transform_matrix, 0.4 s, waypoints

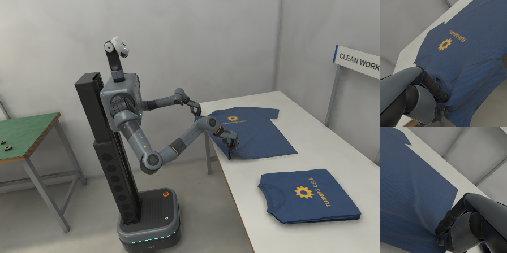R 607 -225 886, 8 0 -100, 100 2 8, 0, tips 15 38 123, 24 50 125, 6 51 124, -13 48 121. L 482 310 831, 2 0 -100, -100 -1 -2, 0, tips 13 -44 122, 24 -55 126, 6 -59 128, -13 -48 121. Base. Camera 338 -1242 1655, 5 86 -51, 99 -12 -11
right matrix: -0.017 0.997 0.079 0.607 1.000 0.017 -0.001 -0.225 -0.002 0.079 -0.997 0.886; gripper: 0.000; thumb: 0.015 0.038 0.123; index: 0.024 0.050 0.125; middle: 0.006 0.051 0.124; ring: -0.013 0.048 0.121
left matrix: 0.006 -1.000 0.022 0.482 -1.000 -0.006 0.003 0.310 -0.003 -0.022 -1.000 0.831; gripper: 0.000; thumb: 0.013 -0.044 0.122; index: 0.024 -0.055 0.126; middle: 0.006 -0.059 0.128; ring: -0.013 -0.048 0.121
base: 0.000 0.000 0.000

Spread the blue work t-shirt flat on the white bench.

right matrix: -0.017 0.996 0.083 0.601 1.000 0.017 -0.001 -0.228 -0.003 0.083 -0.997 0.888; thumb: 0.021 0.072 0.105; index: 0.022 0.029 0.114; middle: 0.006 0.042 0.119
left matrix: 0.053 -0.999 -0.002 0.463 -0.999 -0.053 0.003 0.304 -0.003 0.002 -1.000 0.830; thumb: 0.023 -0.075 0.105; index: 0.022 -0.027 0.113; middle: 0.006 -0.039 0.118; ring: -0.013 -0.047 0.121
base: 0.000 0.000 -0.001
